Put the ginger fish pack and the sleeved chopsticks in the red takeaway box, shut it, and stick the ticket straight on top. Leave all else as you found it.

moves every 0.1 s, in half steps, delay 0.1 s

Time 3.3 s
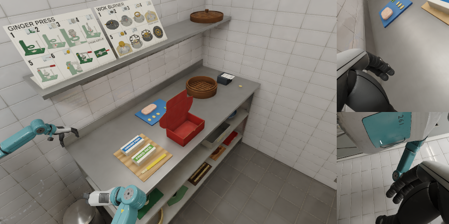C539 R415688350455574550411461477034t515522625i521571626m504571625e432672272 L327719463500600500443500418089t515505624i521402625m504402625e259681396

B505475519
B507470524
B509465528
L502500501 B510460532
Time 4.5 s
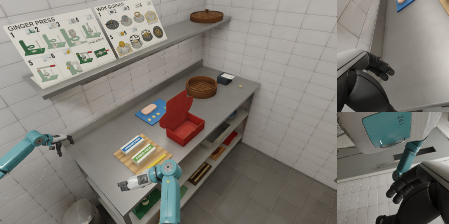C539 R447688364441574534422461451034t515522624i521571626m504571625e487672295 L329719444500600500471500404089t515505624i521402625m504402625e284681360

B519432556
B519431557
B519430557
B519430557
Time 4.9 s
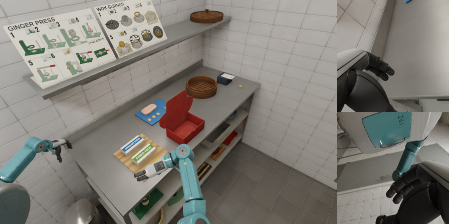C539 R462688375436573523432461438034t515522624i521571626m504571625e513672314 L332719434500600500488500401089t515505624i521402625m504402625e302681344

B520430558
B520430557
L499502502500500500500 B519431556
B518433555
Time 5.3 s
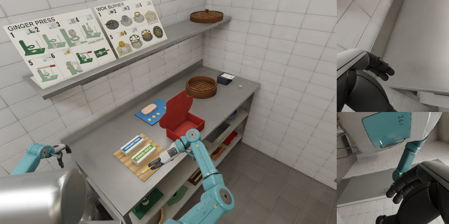C539 R475688390433573512444461427034t515522625i521571626m504571625e536672339 L336719425500600500505500400089t515505624i521402625m504402625e324681331

B517435554
B517437551
B516439549
B515442547
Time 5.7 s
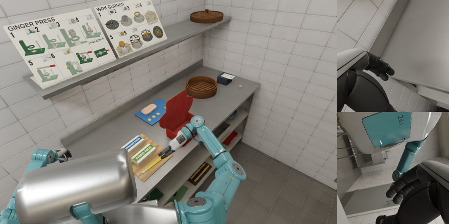C539 R485688405432573501456461419034t515522624i521571626m504571625e553672365 L342719417500600500522500402089t515505624i521402625m504402625e345681322

L500500500 B514446544
B513450541
B512455537
B510459534
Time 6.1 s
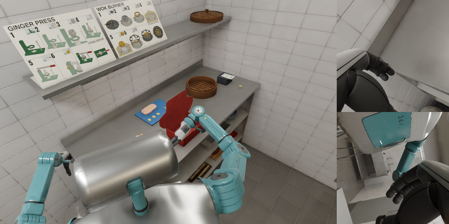C539 R491688419433573492468461414034t515522625i521571626m504571625e564672389 L348719412500600500535500406089t515505624i521402625m504402625e364681318

B509463530
B508468526
B507473521
B505479517
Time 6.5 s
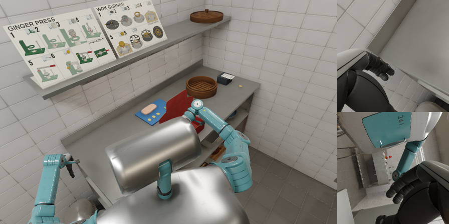C539 R494688429434573485476461411034t515522625i521571626m504571625e570672406 L353719409500600500543500410089t515505624i521402625m504402625e377681316

B503485513
B502490508
B501495504
B501496502
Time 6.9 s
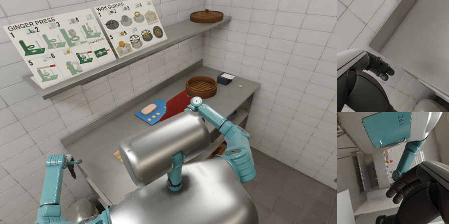C539 R495688434434573483480461410034t515522625i521571626m504571625e572672413 L355719407500600500547500412089t515505624i521402625m504402625e383681316

B502492503
B505485505
B507478507
B509470509
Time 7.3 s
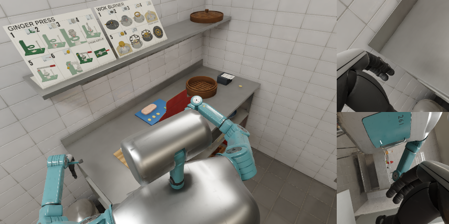C539 R496687436435574482481461410034t515522625i521571626m504571625e574672417 L356719408500600500548500412089t515505624i521402625m504402625e386681318

B511464512
B513459514
B515454516
B517449517
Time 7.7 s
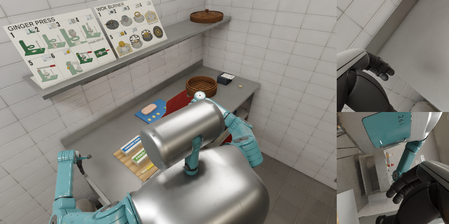C539 R503688447435574480484461409034t515522624i521571626m504571625e582672430 L364719414500600500551500414089t515505624i521402625m504402625e397681325

B518445519
B519441520
B521438521
B522435522
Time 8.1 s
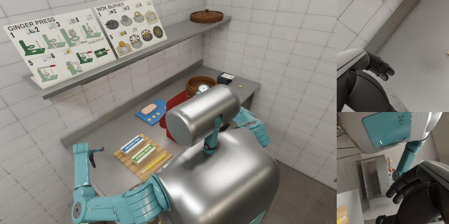C539 R514688465437574476489461409034t515522624i521571626m504571625e593672452 L377719424500600500556500417089t515505624i521402625m504402625e414681337

B522434523
B522433523
B522433523
B522433523
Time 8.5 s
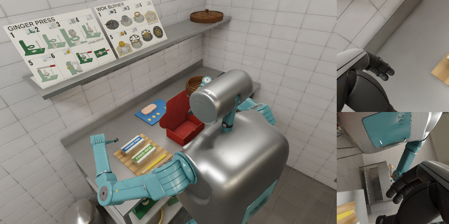C539 R525688488438574472495461408034t515522625i521571626m504571625e604672480 L391719437500600500561500421089t515505624i521402625m504402625e434681352

B522434522
B521436521
B520439521
B519442520
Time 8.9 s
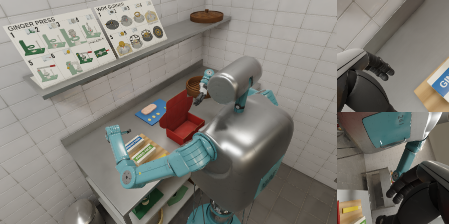C539 R534688511440573468502461408034t515522624i521571626m504571625e614672509 L404719452500600500567500425089t515505624i521402625m504402625e454681370

L498500499 B518445519
B516449517
B514455515
B513460513
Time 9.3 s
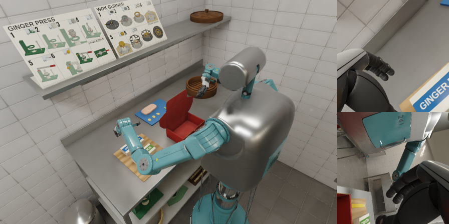C539 R541688531442573464507461408034t515522625i521571626m504571625e621672534 L415719464500600500571500430089t515505624i521402625m504402625e469681385

B511466512
B509472510
B507479507
B504486505
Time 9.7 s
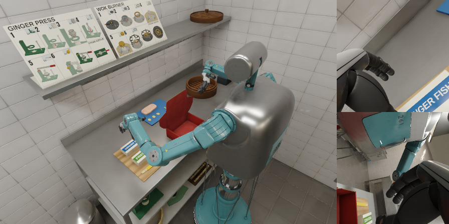C539 R545688544444573462510461409034t515522624i521571626m504571625e624672549 L421719472500600500573500432089t515505624i521402625m504402625e478681395

B502493503
hold
hold
hold
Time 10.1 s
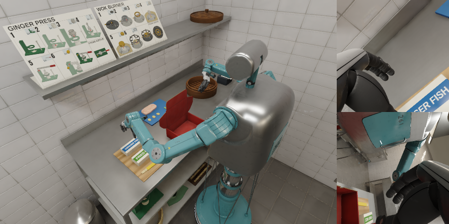C539 R546688547444573461511461409034t515522625i521571626m504571625e625672553 L422719474500600500574500433089t515505624i521402625m504402625e480681398

hold
hold
L500514500
L502532501
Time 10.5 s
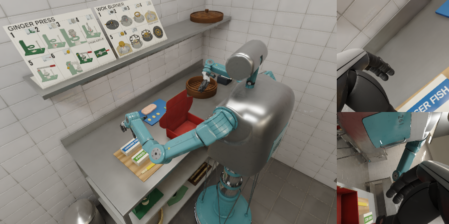C539 R546688546444573461511461409034t515522624i521571626m504571625e625672553 L422719474500600500574500433089t515505624i521402625m504402625e480681398

L503558502500498500500
L503578502
L503590502
L503588502500498500500
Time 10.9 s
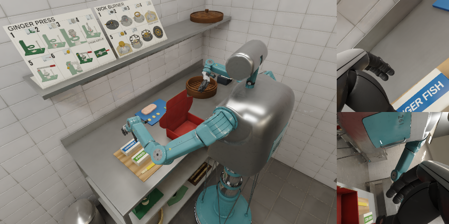C539 R546688546444573462511461409034t515522624i521571626m504571625e625672553 L423729474500600500575500434089t515505624i521402625m504402625e482685399

L502576501
L500562500
L500544500
L500526500
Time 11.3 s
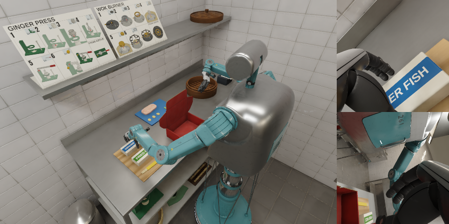C539 R546688546444573462511461409034t515522625i521571626m504571625e625672553 L423746475501600500575499434089t515505624i521402625m504402625e486689402

L500512500
hold
hold
Lt500497500i500504500m500503500
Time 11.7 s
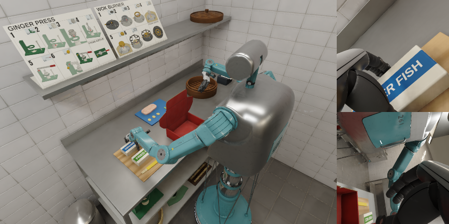C539 R546688546444573462511461409034t515522625i521571626m504571625e625672553 L423749475500600500575500434089t515505624i521402625m504402625e487690403

Lt500491500i500509500m500508500
Lt500488500i500513500m500512500
Lt500488500i500512500m500512500
Lt500496500i500501500m500505500
Lt500496500i500503500m500501500
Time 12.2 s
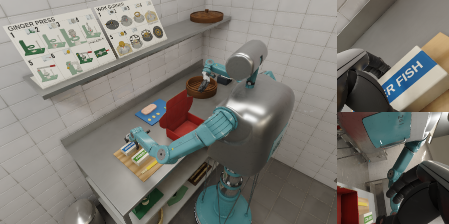C539 R545688546444573462511461409034t515522624i521571626m504571625e625672553 L423749475500600500575500434067t515495624i521413625m504413625e487690403

Lt500485500i500510500m500503500
Lt501475498i500517499m500507499
Lt501472497i499518499m500509499
Lt501472496i499519498m500510498
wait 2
Lm500509499
hold
L500492500
L500478500
L500454500
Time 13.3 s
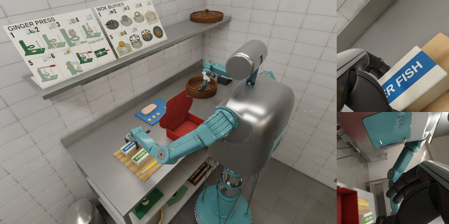C539 R545688546444573461511461409034t515522624i521571626m504571625e625672553 L423749475500600500575499434065t515493624i521414625m504413625e487690403

L501430498
L517418490
L545420477500502500500
L573440460
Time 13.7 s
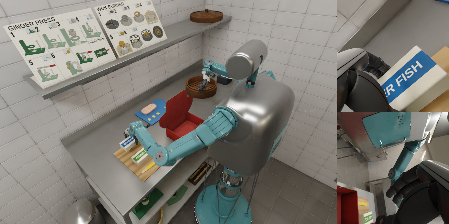C539 R545688547444573461511461409034t515522625i521571626m504571625e625672553 L426734473500600500575500434065t515493624i521414625m504413625e485688399

L597462447500502500500
L610478442498504499500e523498402
L614482443
L618482455499504497500
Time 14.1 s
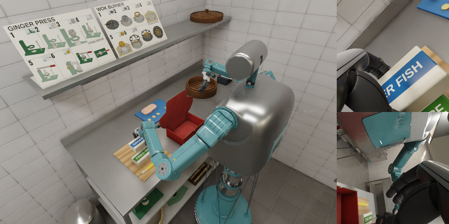C539 R545688546444573461511461409034t515522625i521571626m504571625e625672553 L446727463499600500574501433065t515493624i521414625m504413625e488688380

L622486477
L621490510
L611496547
L602498575
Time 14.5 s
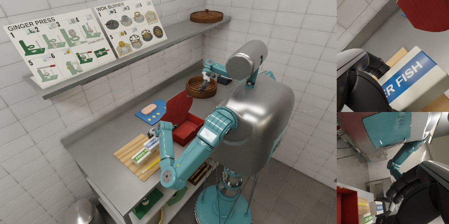C539 R546688546444573461511461409034t515522625i521571626m504571625e625672553 L470724460500600500573500432065t515493624i521414625m504413625e494689371

L593500591
L590500596500502500500
L588500594
L588500594
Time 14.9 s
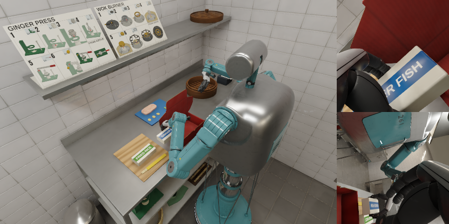C539 R545688546444574462511461409034t515522625i521571626m504571625e625672553 L490724479500600500573500431065t515493624i521414625m504413625e499701390

L587500596t503472497
L585500595e542508604
L585500592e543500600
L572500579e541496582
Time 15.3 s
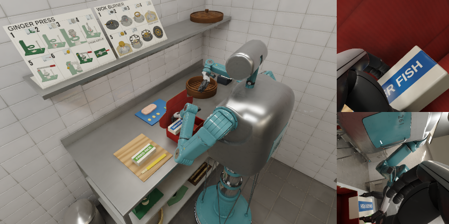C539 R545688546444574462511461409034t515522625i521571626m504571625e625672553 L507725499500600500573500431065t516493624i521414625m504414625e508705413

L555500557e533494559
L531498533
L514498512
hold
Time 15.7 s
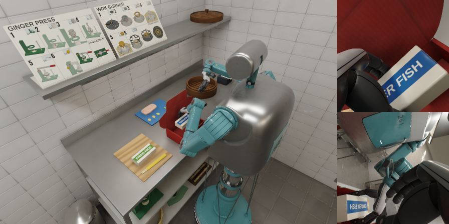C539 R546688547444573462511461409034t515522624i521571626m504571625e625672553 L517725509500600500573500431065t516493625i521414625m504414625e515704427

hold
hold
Lt500472497
L500502500
L498512499
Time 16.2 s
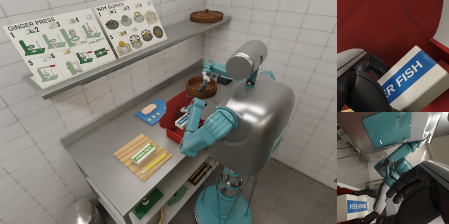C539 R545688546444573462511461409034t515522625i521571626m504571625e625672553 L518725509500600500573500431065t516493625i521414625m504414625e515704427

L498526499
L498550499
L499572497
L498584496
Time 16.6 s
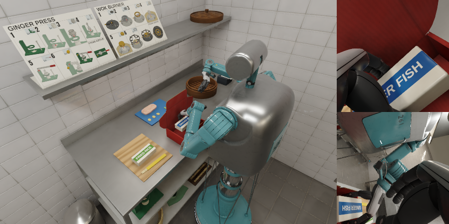C539 R545688546444573462511461409034t515522624i521571626m504571625e625672553 L517733509500600500573500431065t515493625i521414625m504414625e516705425

L498584496
L497564498
L499540497
L500520500
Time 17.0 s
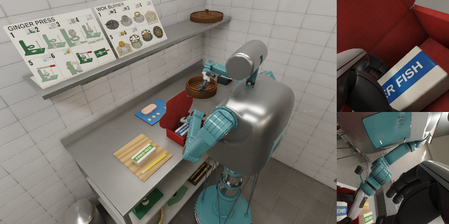C539 R545688546444573462511461409034t515522624i521571626m504571625e625672553 L517748508500600500573500431065t515493625i521414625m504414625e519708420

L502512501500498500500t501479498i500514499m500507499
Lt500493500i500505500m500502500
Lt500501500i500499500m500499500
Li500499500m500499500
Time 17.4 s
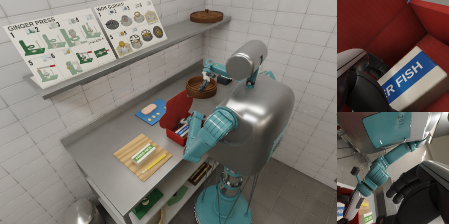C539 R545688546444573462511461409034t515522625i521571626m504571625e625672553 L517750509500600500573500432067t514495625i521413625m504413625e520708420

L501502498t501501500i500498500m500498500
Lt501502500i500498500m500498500
Lt501505500i500494500m500494500
L500500500t500505500i500494500
hold
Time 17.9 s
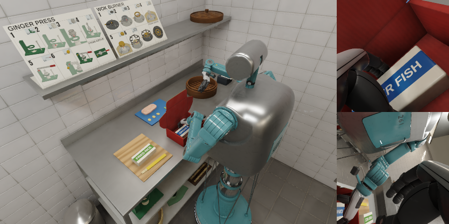C539 R546688546444573462511461409034t515522624i521571626m504571625e625672553 L517751508500600500573500432076t515498625i521408625m504408625e520708420

Li500499500
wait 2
L500482500e491496503
L500462500
L500434500
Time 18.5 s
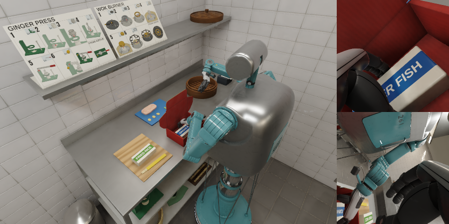C539 R546688546444573461511461409034t515522624i521571626m504571625e625673553 L517749508500600500573500432081t515501625i521406625m504406625e519708420

L498412499
L500404486
L500414468
L498444460e480496486
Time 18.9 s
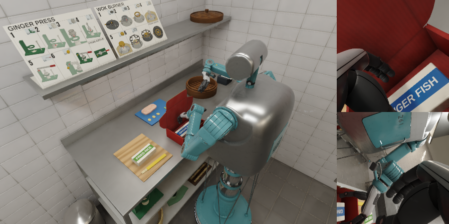C539 R546688546444573461511461409034t515522625i521571626m504571625e625672553 L517733507500600500573500432081t515501625i521406625m504406625e517706422

L497474462
L497492476
hold
L500500500
